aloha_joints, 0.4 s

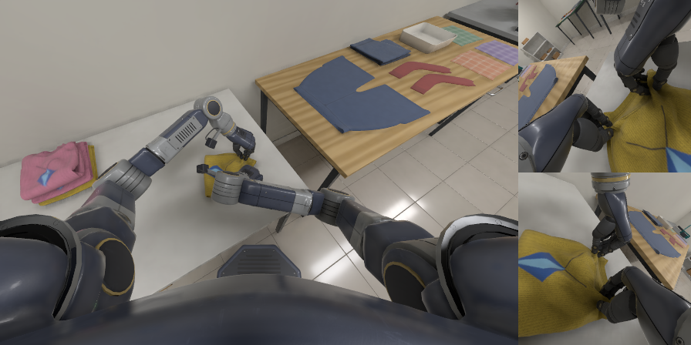R joints -6 37 -71 96 0 -113 101, 378 52 835, -1 8 -100, 89 -45 -4, 3, tips 16 40 123, 21 58 125, 5 56 126, -13 51 122, -27 52 109. L joints 27 57 -71 70 82 -79 -63, 502 60 841, 0 8 -100, 11 99 8, 0, tips 17 -38 123, 22 -52 126, 3 -45 124, -12 -47 122, -28 -49 109. Torso joints 570. Base. Head 0 60. Camera 100 1 1414, 50 0 -87, 0 -100 0
[0.472, 1.003, -1.234, 1.218, 1.425, -1.378, -1.093, 0.00, 0.017, -0.038, 0.123, 0.022, -0.052, 0.126, 0.003, -0.045, 0.124, -0.012, -0.047, 0.122, -0.028, -0.049, 0.109, -0.109, 0.643, -1.244, 1.682, -0.004, -1.966, 1.758, 0.03, 0.016, 0.040, 0.123, 0.021, 0.058, 0.125, 0.005, 0.056, 0.126, -0.013, 0.051, 0.122, -0.027, 0.052, 0.109, 0.570, 0.000, 0.000, 0.000, -0.002, 1.048]

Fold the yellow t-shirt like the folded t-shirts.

[0.481, 0.997, -1.246, 1.248, 1.425, -1.404, -1.112, 0.00, 0.020, -0.070, 0.107, 0.019, -0.029, 0.115, 0.005, -0.038, 0.120, -0.012, -0.048, 0.122, -0.028, -0.050, 0.109, -0.152, 0.634, -1.235, 1.682, -0.012, -1.978, 1.795, 0.00, 0.019, 0.070, 0.108, 0.019, 0.039, 0.117, 0.005, 0.044, 0.120, -0.013, 0.051, 0.122, -0.027, 0.052, 0.109, 0.570, 0.000, 0.000, 0.000, 0.000, 1.046]
